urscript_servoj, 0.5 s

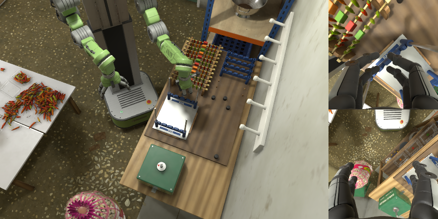R joints -11 -31 92 57 106 164 27, 441 -127 255, 0 0 -100, 0 100 0, 126, tips 18 -74 147, 18 74 147, -18 74 147, -18 -74 147. L joints 4 -3 50 60 124 135 -57, 521 250 136, 0 9 -100, 100 -2 0, 16, tips 18 16 147, 18 -16 147, -18 -16 146, -18 16 146. Torso joints 804. Base. Camera 1180 -143 1373, -42 17 -89, 38 92 -1
servoj([-0.1938, -0.5326, 1.6027, 0.9895, 1.8479, 2.8577, 0.4716]) # right
rq_move(0) # right
set_thumb([0.018, -0.074, 0.147]) # right
set_index([0.018, 0.074, 0.147]) # right
set_middle([-0.018, 0.074, 0.147]) # right
set_ring([-0.018, -0.074, 0.147]) # right
servoj([0.0677, -0.0576, 0.8767, 1.0463, 2.1659, 2.3617, -0.9942]) # left
rq_move(223) # left
set_thumb([0.018, 0.016, 0.147]) # left
set_index([0.018, -0.016, 0.147]) # left
set_middle([-0.018, -0.016, 0.146]) # left
set_ring([-0.018, 0.016, 0.146]) # left
set_torso([0.804])
set_base([0.000, 0.000, 0.0000])

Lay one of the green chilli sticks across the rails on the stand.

servoj([0.1987, -0.1084, 0.7805, 1.2706, 2.2146, 2.4662, -0.3131]) # left
rq_move(222) # left
set_thumb([0.018, 0.015, 0.147]) # left
set_index([0.018, -0.015, 0.146]) # left
set_middle([-0.018, -0.015, 0.146]) # left
set_ring([-0.018, 0.015, 0.146]) # left
set_base([0.000, 0.000, 0.0001])
